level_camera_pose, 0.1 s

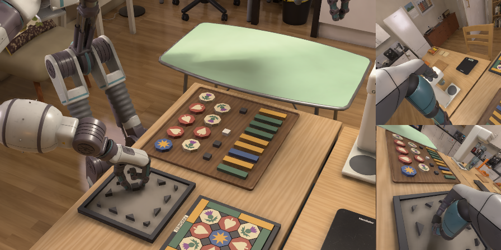R -178 1104 1195, 0 100 0, 97 1 25, 13, tips 21 35 153, 23 81 154, 9 54 81. L 370 636 1437, 0 100 0, -65 0 76, 119, tips 22 14 152, 30 -130 154, 6 -130 154. Camera 1135, -1 59 80, 100 1 0
R455776549500600500597501525013t500500500i500500500m500500500 L593659609500600500435500576119t500500500i500500500m500500500

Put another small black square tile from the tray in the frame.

R456774549500600500597501525015t500499500i500502500m500499506
